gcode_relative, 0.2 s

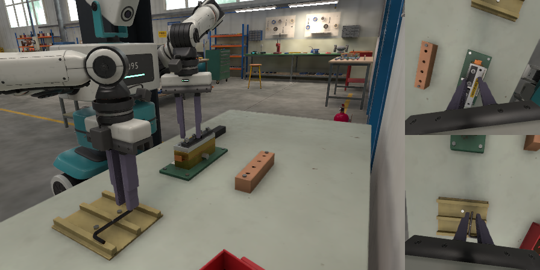R 443 -326 849, 0 0 -100, 100 -3 0, 20. L 404 -46 899, 2 2 -100, -89 -46 -2, 33. Base. Camera 819 -623 1137, -51 79 -33, 84 54 -3

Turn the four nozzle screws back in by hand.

T1 G91 G1 X-0.4 Y0.6 Z-8.5
T2 G91 G1 X2.1 Y-40.9 Z0.0 A0.0 B0.0 C0.0 S30.9
M100 (base) -0.3 -0.2 0.0
